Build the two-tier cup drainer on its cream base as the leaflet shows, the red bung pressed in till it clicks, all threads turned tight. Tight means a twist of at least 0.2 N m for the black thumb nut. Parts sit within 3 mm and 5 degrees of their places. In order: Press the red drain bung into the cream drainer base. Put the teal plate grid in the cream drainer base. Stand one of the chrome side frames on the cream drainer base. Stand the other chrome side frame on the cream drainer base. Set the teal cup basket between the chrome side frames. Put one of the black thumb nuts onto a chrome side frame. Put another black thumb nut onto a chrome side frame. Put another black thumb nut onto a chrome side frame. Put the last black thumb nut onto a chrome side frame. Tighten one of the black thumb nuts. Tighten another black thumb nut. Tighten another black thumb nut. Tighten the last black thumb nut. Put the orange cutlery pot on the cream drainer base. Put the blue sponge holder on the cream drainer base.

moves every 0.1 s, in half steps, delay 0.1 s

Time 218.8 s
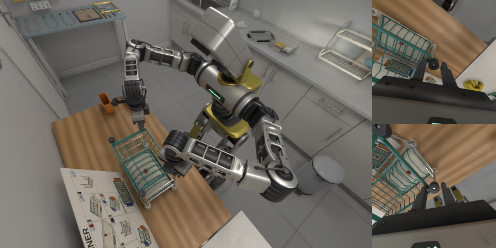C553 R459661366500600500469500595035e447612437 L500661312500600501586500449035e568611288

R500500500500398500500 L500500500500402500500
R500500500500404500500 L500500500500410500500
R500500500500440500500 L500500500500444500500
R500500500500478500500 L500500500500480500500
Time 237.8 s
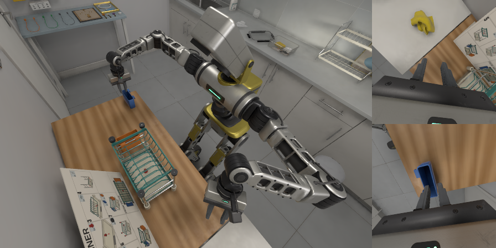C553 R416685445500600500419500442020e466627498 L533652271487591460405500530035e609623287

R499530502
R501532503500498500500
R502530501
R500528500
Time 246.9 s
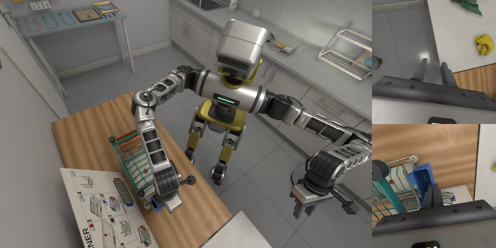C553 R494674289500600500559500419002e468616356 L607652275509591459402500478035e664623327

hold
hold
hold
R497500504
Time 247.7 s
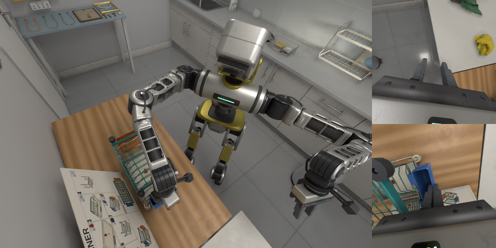C553 R492676291500600500559500419002e466616358 L607652275509591459402500478035e664623327

R494510510
R496514506
R499516503
R500514500500498500500
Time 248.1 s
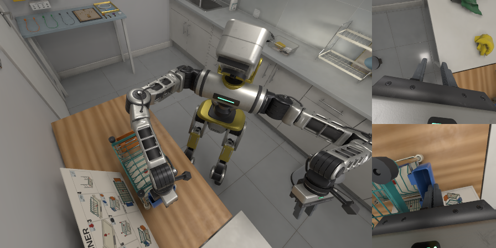C553 R491679293500600500559500419002e463617360 L607652275509591459402500478035e664623327

R500512500
R498510501
R498506501
hold
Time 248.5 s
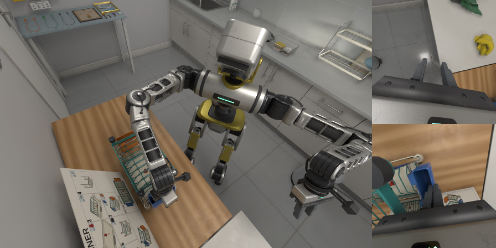C553 R491681293500600500559500419002e463619359 L607652275509591459402500478035e664623327

hold
R501502502500500500518
hold
hold
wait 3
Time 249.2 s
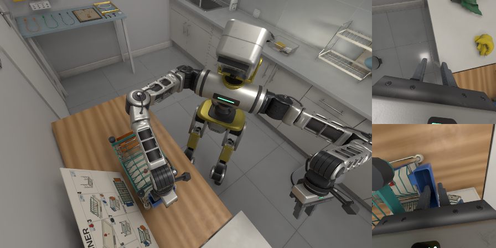C553 R491682294500600500559500419020e462619360 L607652275509591459402500478035e664623327

R499494498
R499488498
R502474499
R506458499
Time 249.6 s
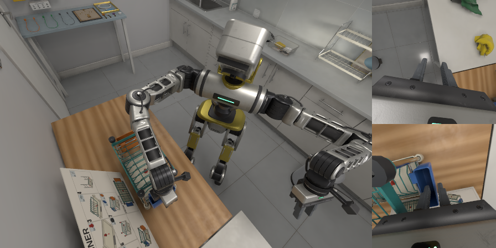C553 R491680293500600500559500419020e462618360 L607652275509591459402500478035e664623327

R514440497
R526426494
R539420494
R556420497
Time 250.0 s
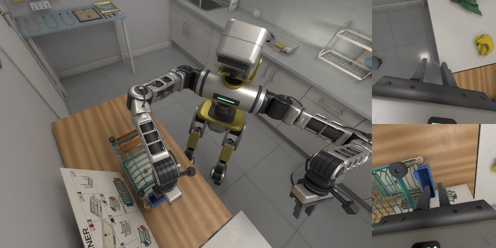C553 R495666293500600500559500419020e465613359 L607652275509591459402500478035e664623327

R563426502
R565436506
R553452508
R537468507
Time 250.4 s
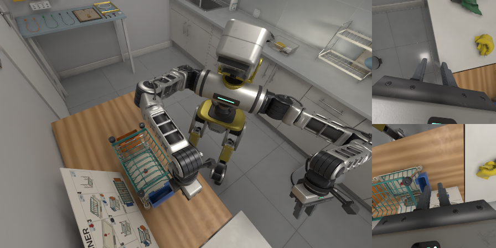C553 R509650293500600500559500419020e474605357 L607652275509591459402500478035e664623327

R520484504
hold
R502498499
hold
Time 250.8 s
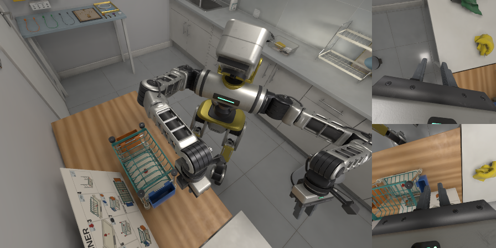C553 R512647294500600500559500419020e477602356 L607652275509591459402500478035e664623327

R500500500
hold
hold
hold
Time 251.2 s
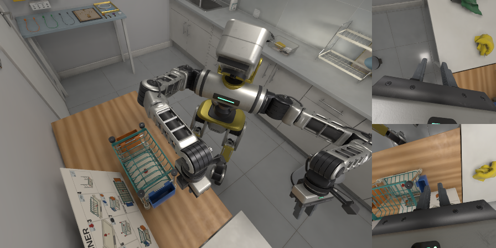C553 R512647294500600500559500419020e477602356 L607652275509591459402500478035e664623327

hold
hold
hold
hold
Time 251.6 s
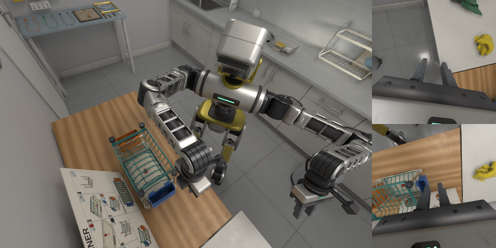C553 R512647294500600500559500419020e477602356 L607652275509591459402500478035e664623327

done
